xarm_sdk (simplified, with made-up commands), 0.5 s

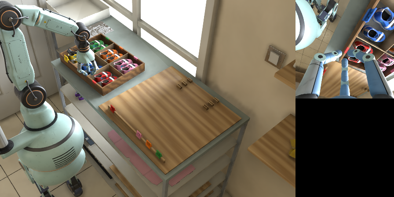R -18 -324 948, -1 -4 -100, 3 -100 3, 18, tips 0 -17 147, 15 8 147, -14 8 147. Base. Camera -1265 309 2144, 54 -45 -71, -63 -77 1
arm.set_servo_cartesian([-17.6, -324.0, 948.3, 178.0, 0.9, 2.0])
arm.set_gripper_position(106)
arm.move_thumb(0.0, -17.1, 147.0)
arm.move_index(14.8, 8.2, 146.8)
arm.move_middle(-14.4, 8.3, 146.8)
base.move(0.0, 0.0, 0.0)

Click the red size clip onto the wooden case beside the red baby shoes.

arm.set_servo_cartesian([-161.8, -324.2, 940.8, 179.3, 0.6, 0.9])
arm.move_thumb(0.0, -17.3, 147.1)
arm.move_index(14.8, 8.1, 146.9)
arm.move_middle(-14.4, 8.6, 146.8)
base.move(-0.1, 0.0, 0.0)
